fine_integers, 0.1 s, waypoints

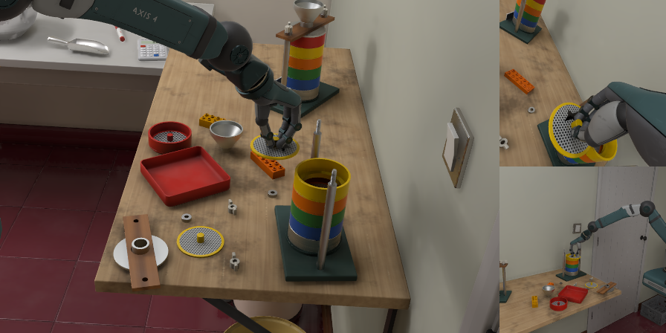R 540 444 203, 0 0 -100, 75 66 0, 3, tips 14 38 124, 21 61 125, 4 51 124. Base. Camera 654 -562 815, -13 82 -55, 98 19 5
54028,44425,20262,-12928,-28627,6,293,1428,3796,12382,2062,6127,12523,406,5051,12375,0,0,0

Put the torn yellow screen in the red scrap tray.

45576,49148,15604,-10810,-29497,48,0,1584,4698,12083,2018,5272,12257,410,5058,12336,-5,0,7
